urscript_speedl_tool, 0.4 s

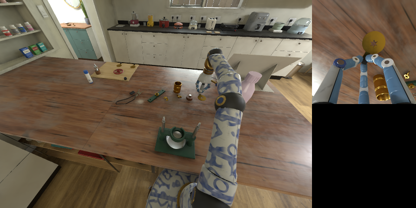R 317 482 596, -1 100 1, -100 -1 -6, 9, tips 0 -12 146, 12 6 146, -11 6 146. Base. Head 11 46. Camera 556, 0 72 70, 100 0 0

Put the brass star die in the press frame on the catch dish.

speedl(in_tool([0.063, 0.073, -0.131, 0.09, -0.37, 0.08]), a=5)
rq_move(255)
set_thumb([0.000, 0.000, 0.000])
set_index([-0.002, 0.003, -0.003])
set_middle([0.000, 0.000, 0.000])
set_base([0.000, 0.000, 0.000])
set_head([0.00, 0.00])
